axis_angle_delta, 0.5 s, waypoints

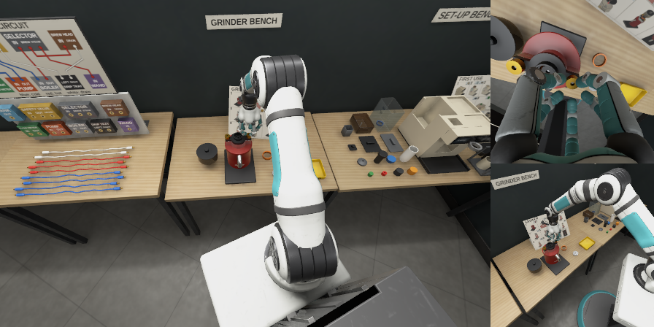R 668 -161 250, 0 0 -100, -83 -56 0, 35, tips 0 -30 146, 22 -7 146, 14 19 146, -14 19 145, -22 -7 146. Base. Camera 10 156 1007, 53 -24 -82, -41 -91 0

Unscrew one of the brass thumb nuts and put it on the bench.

position: 0.0 0.0 -0.8; rotation: 0.02 -0.12 0.99 0.1; gripper: 2.6; thumb: 0.0 0.7 -0.1; index: -0.5 0.1 -0.2; middle: -0.4 -0.5 -0.2; ring: 0.4 -0.4 -0.2; little: 0.6 0.1 -0.2
base: 0.0 0.0 0.0
